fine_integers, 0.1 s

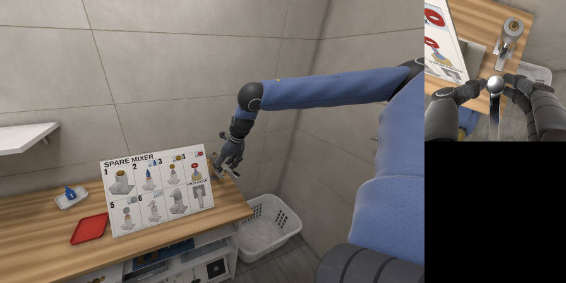R 603 -381 171, 31 2 -95, 10 -100 1, 31, tips 0 -29 175, 15 24 177, -15 25 178. Base. Camera 134 -51 615, 77 -43 -48, -49 -87 0
60333,-38075,17142,-30895,-1511,-4947,3126,0,-2892,17541,1517,2444,17717,-1517,2522,17758,0,0,0

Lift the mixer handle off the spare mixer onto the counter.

58394,-37859,12192,-30655,-2694,-4786,1648,0,-440,16640,1517,498,17030,-1517,472,17052,-12,-17,-2
